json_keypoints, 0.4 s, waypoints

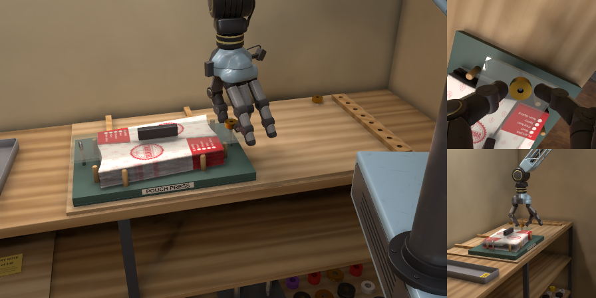R 567 428 103, 0 -1 -100, -78 -63 0, 36, tips 0 -31 175, 30 108 170, 0 28 178, -30 109 169. Camera -432 396 582, 87 4 -49, 4 -100 -1
{"arm": {"points": [566.2, 428.6, 223.1, 588.2, 445.5, 103.1, 545.0, 410.6, 103.2], "thumb": [0.0, -30.8, 175.3], "index": [30.3, 108.0, 169.9], "middle": [0.0, 28.1, 177.6], "ring": [-30.3, 109.0, 169.0]}}

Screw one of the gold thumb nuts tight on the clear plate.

{"arm": {"points": [568.4, 425.7, 224.7, 570.3, 453.7, 104.7, 566.1, 397.7, 104.7], "thumb": [0.0, -31.0, 175.2], "index": [30.3, 123.9, 157.3], "middle": [0.0, 28.4, 177.5], "ring": [-30.3, 124.0, 157.7]}}
